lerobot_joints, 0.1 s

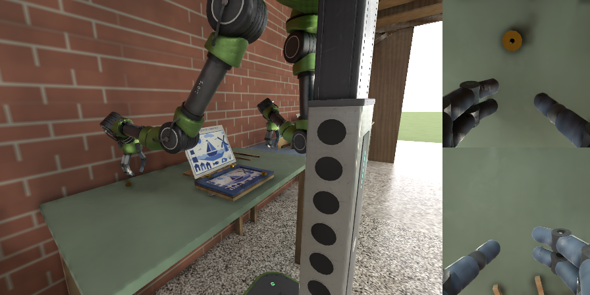R joints 27 -14 135 -40 -104 -123, 302 -408 121, -1 0 -100, 17 99 0, 33, tips 0 -26 145, 12 25 146, -12 24 147. L joints 12 29 73 41 -100 98, 640 270 79, -1 0 -100, 21 -98 0, 36, tips 0 27 145, 12 -26 147, -12 -26 147. Torso joints 632. Base. Camera -235 656 358, 65 -73 -21, -75 -66 -3
{"right_j1.pos": 26.7, "right_j2.pos": -13.7, "right_j3.pos": 134.7, "right_j4.pos": -39.5, "right_j5.pos": -103.6, "right_j6.pos": -122.9, "right_grip.pos": 26, "right_thumb_x.pos": 0.0, "right_thumb_y.pos": -25.5, "right_thumb_z.pos": 145.5, "right_index_x.pos": 11.5, "right_index_y.pos": 24.7, "right_index_z.pos": 146.5, "right_middle_x.pos": -11.5, "right_middle_y.pos": 24.1, "right_middle_z.pos": 146.6, "left_j1.pos": 12.3, "left_j2.pos": 29.2, "left_j3.pos": 73.4, "left_j4.pos": 40.9, "left_j5.pos": -100.2, "left_j6.pos": 98.3, "left_grip.pos": 29, "left_thumb_x.pos": 0.0, "left_thumb_y.pos": 27.0, "left_thumb_z.pos": 145.1, "left_index_x.pos": 11.5, "left_index_y.pos": -26.0, "left_index_z.pos": 146.8, "left_middle_x.pos": -11.5, "left_middle_y.pos": -26.3, "left_middle_z.pos": 146.6, "t1.pos": 632.1, "forward.pos": 0.0, "left.pos": 0.0, "turn_left.pos": 0.0}

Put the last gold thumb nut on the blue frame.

{"right_j1.pos": 26.8, "right_j2.pos": -13.8, "right_j3.pos": 134.8, "right_j4.pos": -39.5, "right_j5.pos": -103.5, "right_j6.pos": -122.9, "right_grip.pos": 26, "right_thumb_x.pos": 0.0, "right_thumb_y.pos": -25.9, "right_thumb_z.pos": 145.5, "right_index_x.pos": 11.5, "right_index_y.pos": 24.4, "right_index_z.pos": 146.4, "right_middle_x.pos": -11.5, "right_middle_y.pos": 23.9, "right_middle_z.pos": 146.9, "left_j1.pos": 13.2, "left_j2.pos": 36.4, "left_j3.pos": 60.4, "left_j4.pos": 40.2, "left_j5.pos": -93.9, "left_j6.pos": 95.8, "left_grip.pos": 29, "left_thumb_x.pos": 0.0, "left_thumb_y.pos": 27.1, "left_thumb_z.pos": 145.0, "left_index_x.pos": 11.5, "left_index_y.pos": -25.7, "left_index_z.pos": 146.8, "left_middle_x.pos": -11.5, "left_middle_y.pos": -26.4, "left_middle_z.pos": 146.5, "t1.pos": 632.1, "forward.pos": 0.1, "left.pos": -0.1, "turn_left.pos": 0.0}
